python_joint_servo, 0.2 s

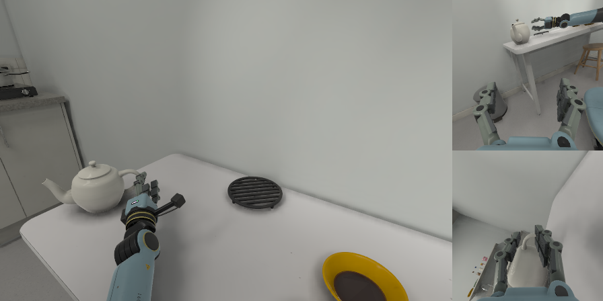R joints 3 1 95 -35 4 -75, 609 -240 101, 99 4 12, 13 -35 -93, 29. L joints 14 35 50 -58 89 -127, 454 355 -18, 38 -92 -9, -91 -34 -25, 104. Torso joints 372. Camera 19 -361 441, 90 -17 -40, -18 -98 0
right.servo_j([0.054, 0.022, 1.665, -0.607, 0.061, -1.304])
right.gripper.move(0.029)
left.servo_j([0.239, 0.607, 0.878, -1.009, 1.552, -2.222])
left.gripper.move(0.104)
torso.move(0.372)

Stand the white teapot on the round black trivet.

right.servo_j([0.075, 0.072, 1.655, -1.233, 0.127, -0.723])
left.servo_j([0.228, 0.615, 0.910, -0.998, 1.540, -2.207])
torso.move(0.367)
